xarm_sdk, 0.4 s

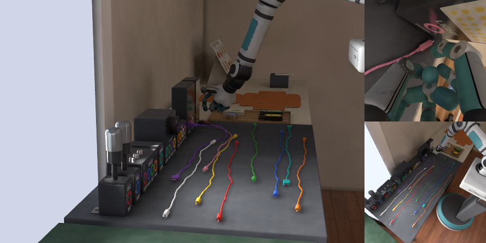R 677 -301 55, 50 -44 -74, -44 -87 21, 20, tips 0 11 127, 25 -8 147, 15 22 146, 14 -10 108, 21 8 84. Base. Camera 359 1984 519, 19 -96 -21, -98 -19 0
arm.set_servo_cartesian([677.4, -301.4, 54.7, 164.1, -39.3, -16.8])
arm.set_gripper_position(110)
arm.move_thumb(0.0, 11.1, 127.3)
arm.move_index(24.9, -8.1, 146.8)
arm.move_middle(15.4, 21.6, 146.5)
arm.move_ring(13.9, -9.7, 107.7)
arm.move_little(21.4, 8.0, 83.7)
base.move(0.0, 0.0, 0.0)

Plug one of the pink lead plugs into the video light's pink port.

arm.set_servo_cartesian([688.4, -304.3, 17.4, 164.1, -39.4, -16.7])
arm.set_gripper_position(184)
arm.move_thumb(0.0, 28.1, 102.6)
arm.move_index(25.1, -8.6, 146.9)
arm.move_middle(15.1, 21.7, 146.5)
arm.move_ring(12.0, -17.1, 93.8)
arm.move_little(19.7, 6.0, 93.3)
base.move(-0.1, 0.0, 0.0)
